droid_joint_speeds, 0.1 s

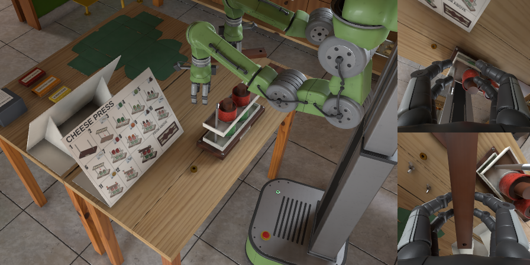R joints -4 -28 83 54 51 -137 -65, 464 -177 226, 1 -1 -100, -50 87 -1, 34, tips 19 -25 146, 18 25 146, -18 25 146, -18 -25 146. L joints -15 -15 78 47 125 141 -118, 488 89 240, -1 0 -100, 22 -98 0, 42, tips 18 29 147, 18 -29 147, -18 -29 146, -18 29 146. Torso joints 830. Base. Camera 155 1017 1203, 22 -61 -76, -94 -35 0

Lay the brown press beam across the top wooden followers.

[-0.55, -0.31, 0.31, 0.40, 0.65, -0.75, 0.20, 0.85, 0.000, 0.000, 0.000, 0.000, 0.000, 0.000, 0.000, 0.000, 0.000, 0.000, 0.000, 0.000, 0.56, -0.37, -0.08, 0.29, 0.19, -0.35, -0.25, 0.72, 0.000, 0.017, 0.010, 0.000, -0.037, 0.010, 0.000, -0.050, 0.010, 0.000, 0.039, 0.010, 0.000, 0.000, 0.000, 0.00]
